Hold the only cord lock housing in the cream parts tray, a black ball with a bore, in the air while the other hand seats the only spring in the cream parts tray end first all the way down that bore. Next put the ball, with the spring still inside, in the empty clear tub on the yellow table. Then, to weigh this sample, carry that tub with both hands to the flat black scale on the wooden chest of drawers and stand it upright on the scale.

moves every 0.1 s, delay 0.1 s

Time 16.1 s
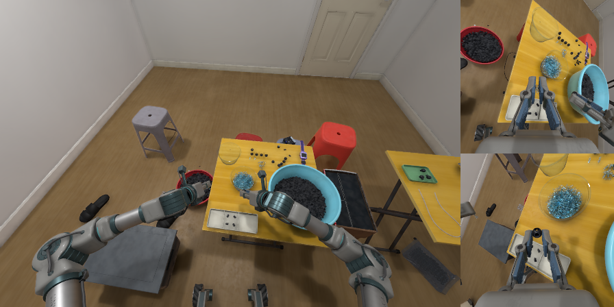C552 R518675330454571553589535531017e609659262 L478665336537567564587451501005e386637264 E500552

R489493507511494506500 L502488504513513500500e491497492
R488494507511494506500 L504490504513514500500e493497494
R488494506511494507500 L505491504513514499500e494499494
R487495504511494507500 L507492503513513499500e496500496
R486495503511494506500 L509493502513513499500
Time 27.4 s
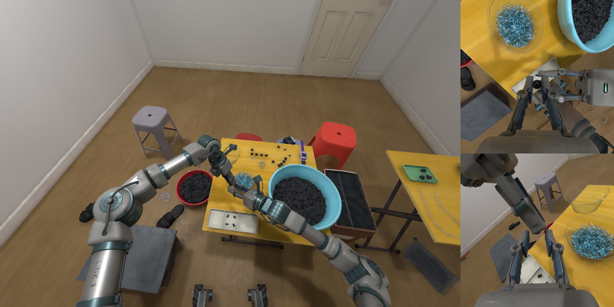C552 R506671333429536561571535562029e608666255 L504665340535593488571465439015e428614289 E500552

R512499490496503497500 L499500500501499500500
R511497495493506496500 L498502504502497500500
R510498503490509494500 L495505510505495501500
R508500512489510493500 L493509518509492503500
R507501521489510492500 L492512523511489503500
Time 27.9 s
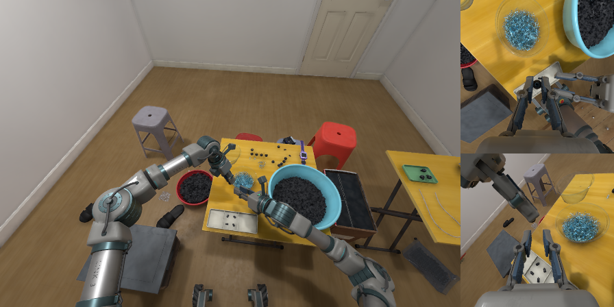C552 R512671332439548563579536550021e611665254 L502668344535594495575469441015e427614289 E500552

R506503528488511492500 L491513525512488503500
R504505534488511492500e475487530 L490514526513487503500
R503506538488511492500e472485531 L490514526514487504500
R504507540488511493500e468484530 L490514526513487504500
R503507541489511493500 L490513526513487503500
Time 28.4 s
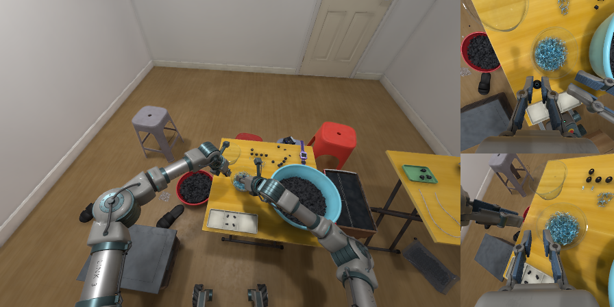C552 R515675350459569560591532525021e599659268 L498676358526594523588486455015e426615288 E500552

R503506539489511492500 L490513525513488503500
R503506534490510493500 L491512523513488504500
R504504527492508494500 L493509520511490503500
R503502517495506496500 L495505513507493502500
R502499508497503497500 L497502506504496501500
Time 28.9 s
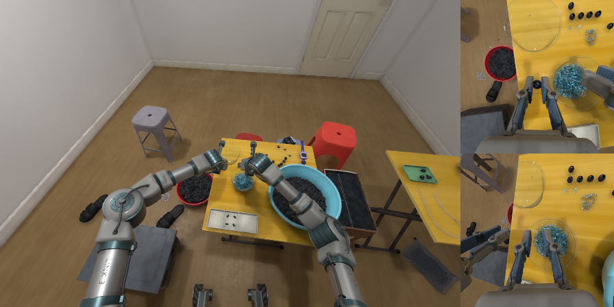C552 R517679368478583551597523503021e582650280 L494683371515587546596499472015e430617289 E500552

hold
hold
hold
R500499499
B503502498
B513508493
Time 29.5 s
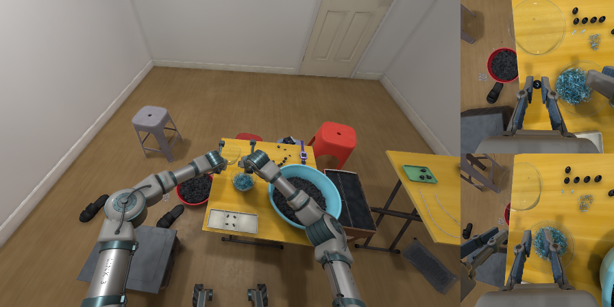C552 R517679370481585550598522501021e579648282 L493684372513586549597500475015e431617289 E500552

B526516486
B538523480
B545528476
B547529474
B544527476
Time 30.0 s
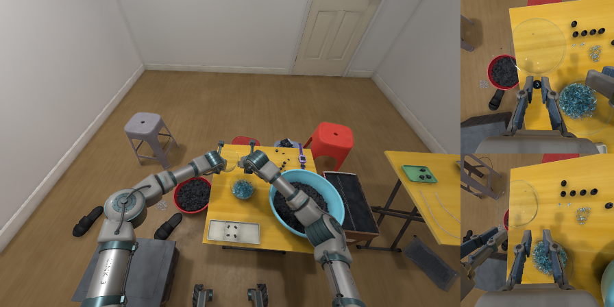C552 R516679370480584550598522501021e577648282 L492684372513587548597500475015e429618289 E500552

B537522480
B526515486
B512506493
hold
hold
